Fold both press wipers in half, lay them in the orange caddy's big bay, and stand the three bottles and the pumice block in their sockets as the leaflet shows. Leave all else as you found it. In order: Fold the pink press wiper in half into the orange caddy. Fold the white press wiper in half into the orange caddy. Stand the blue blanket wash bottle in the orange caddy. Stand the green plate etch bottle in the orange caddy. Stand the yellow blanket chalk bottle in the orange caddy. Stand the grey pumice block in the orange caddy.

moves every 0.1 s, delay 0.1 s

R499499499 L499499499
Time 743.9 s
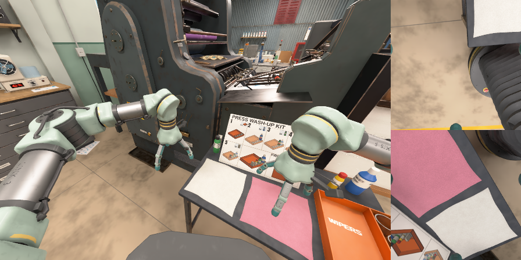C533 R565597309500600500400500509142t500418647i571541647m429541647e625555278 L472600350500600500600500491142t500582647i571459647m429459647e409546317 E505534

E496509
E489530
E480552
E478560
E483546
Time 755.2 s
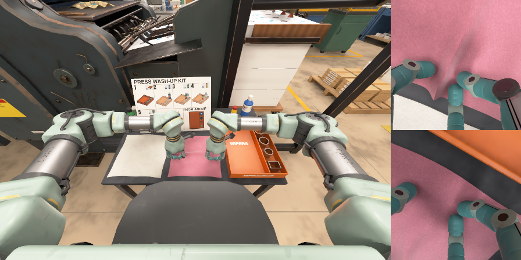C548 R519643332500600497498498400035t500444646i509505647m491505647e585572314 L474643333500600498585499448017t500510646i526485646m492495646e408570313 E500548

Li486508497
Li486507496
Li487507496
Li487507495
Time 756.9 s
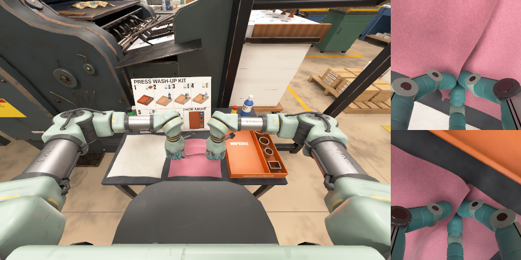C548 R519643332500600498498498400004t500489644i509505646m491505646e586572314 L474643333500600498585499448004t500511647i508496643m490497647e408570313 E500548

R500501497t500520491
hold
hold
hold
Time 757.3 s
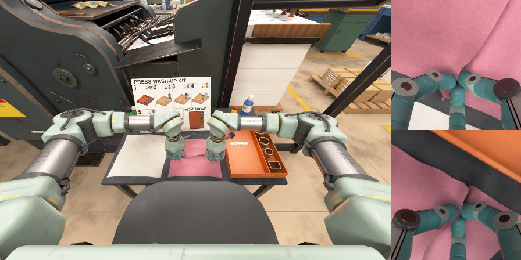C548 R519643333500600497498497400004t500494644i508509647m492509647e586572314 L474643333500600498585499448004t500511647i508496643m490497647e408570313 E500548

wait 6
R501500496 L500500497
R501499496 L500498497
R501495497 L501494497
R500490497 L501490498
R499485498 L501485499
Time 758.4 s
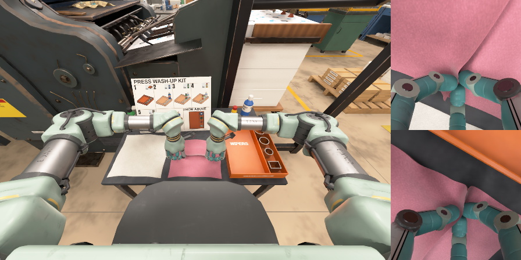C548 R519642332500600497498497400004t500499642i510511648m490511648e586571314 L474642332500600497585499448003t500512647i504497642m489497647e408569313 E500548

R499482499 L501482500
R499486500 L501486500
hold
hold
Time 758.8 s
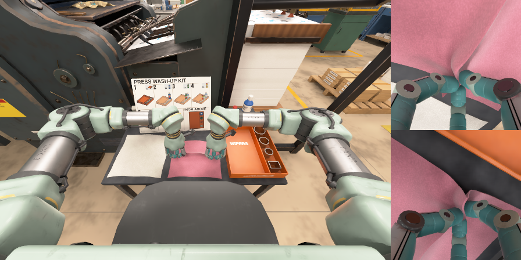C548 R519638332500600497498497400004t500501641i511510648m490511648e586568314 L474638333500600497585499448003t500512647i503497641m488497647e408566314 E500548

hold
R499486500501499500500 L499486498501498500500
R499473501503498501500 L498473497502497500500
R498457503503496501500 L498458497502496500500
R499451505502494500500 L499451496501494500500
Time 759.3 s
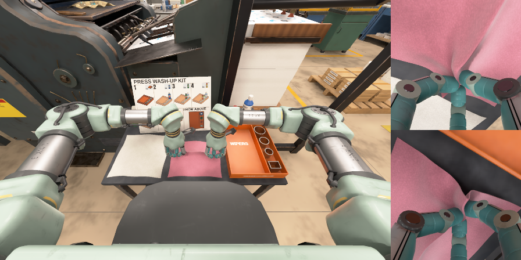C548 R519632332499600499500499400004t500501641i511510648m490511648e587564315 L474632332500600498586499450003t500512647i503497641m488497647e407562314 E500548

R501452513500488500500 L502452495500489500500
R503459521500482500500 L506458492500482500500
R503468528500474500500 L511469488499474501500
R502476533500468500500 L516476485500468501500
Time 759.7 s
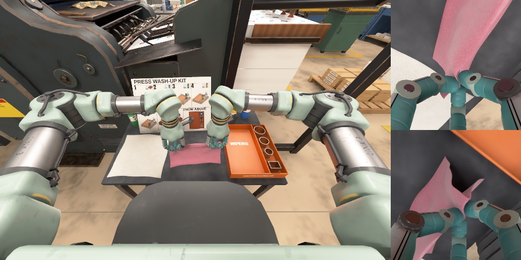C548 R519617338499600499515499401004t500501641i511510648m490511648e586552317 L475617331500600499593499463003t500512647i503497641m488497647e407554315 E500548

R501482535500464500500 L521482483500464501500e519506507
R501486534500463500500 L525485483500463500500
R500488532501463501500 L531488484500463500500
R501491528501463500500 L536491484500463500500
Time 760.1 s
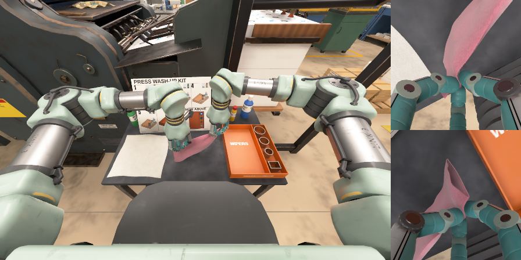C548 R519611350500600499555499416004t500501641i511510648m490511648e581545318 L482611325500600499600500505003t500512647i503497641m488497647e414556318 E500548

R501494525501463500500 L542494485500463501500
R502497521501462500500 L547497486500463501500
R503499517500462501500 L551500487500463501500
R503502514500462501500 L554502489500462500500
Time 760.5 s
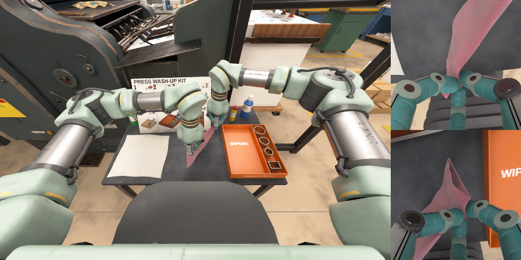C548 R520609359500600499586500448005t500501641i511510648m490511648e577541319 L497609321499600499588501548003t500512647i503497641m488497648e430559321 E500548

R501503510501463500500 L555504492500462500500e557520500
R502505507501465499500 L555505495500464499500e554515498
R512509505500473496500 L553510498500473496500e545514496
R526514504500483492500 L551514501500483491500
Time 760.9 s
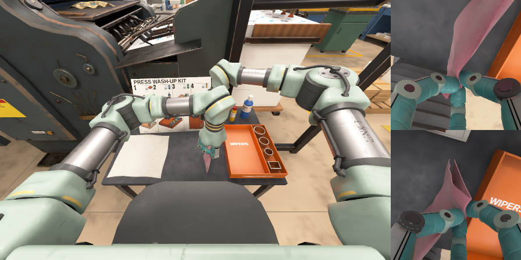C548 R521611362500600499599500489005t500501640i511510648m490511648e575541320 L516611318500600498559501581003t500512647i503497641m488496648e449565321 E500548

R536518504500492489500 L547518502500492488500
R541520503500497487500 L545520503500497487500e520523492
R542522503500499487500 L543521503501500487500
R542521502500500487500 L541521502501500487500
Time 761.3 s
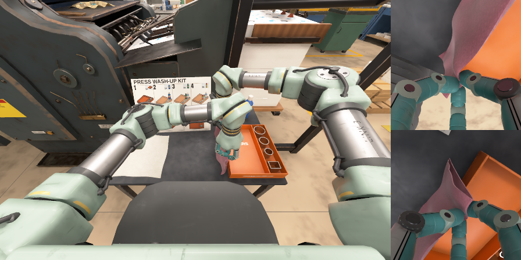C548 R533618364513599499599487500005t500501640i511510648m490511648e577542319 L533618319513599498549495587003t500512647i503497641m488496648e458572318 E500548

R541520502500500488500 L540520502501500487500e516523490
R539519502500500488500 L538519502501500487500e515519491
R538518502501500488500 L537518502501500488500e516519490
R536517502501500489500 L536517502500500488500e517521488
